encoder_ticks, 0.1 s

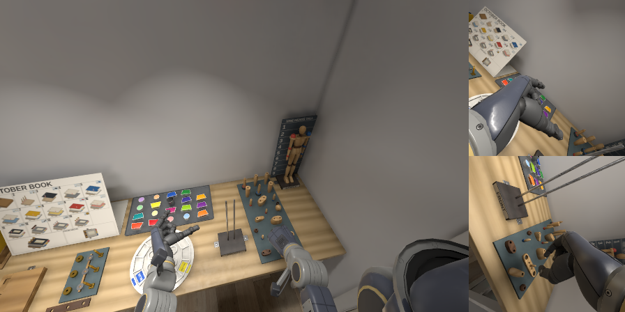R joints 18 -33 -5 112 10 -32 -57, 346 -249 926, 25 -41 -88, 90 44 6, 10, tips 16 29 123, 16 65 124, 6 43 73, -10 40 65, -21 39 59. L joints 9 -32 -23 114 -55 -15 123, 428 90 1078, 72 -61 -34, -65 -76 0, 72, tips 15 12 123, 15 -105 124, 6 -43 75, -10 -40 66, -22 -39 59. Torso joints 767. Base. Camera 112 -18 1634, 71 -16 -68, -21 -98 0
2254,1670,1996,3321,2166,1688,1400,10,16,29,123,16,65,124,6,43,73,-10,40,65,-21,39,59,2154,1686,1785,3350,1421,1883,3443,72,15,12,123,15,-105,124,6,-43,75,-10,-40,66,-22,-39,59,767,0,0,2048

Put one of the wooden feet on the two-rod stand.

2225,1624,1998,3267,2129,1830,1355,18,15,24,124,15,70,125,6,43,74,-10,40,66,-21,39,59,2154,1686,1785,3350,1421,1883,3443,72,15,12,123,15,-106,124,6,-44,74,-10,-40,66,-22,-38,60,767,0,0,2048
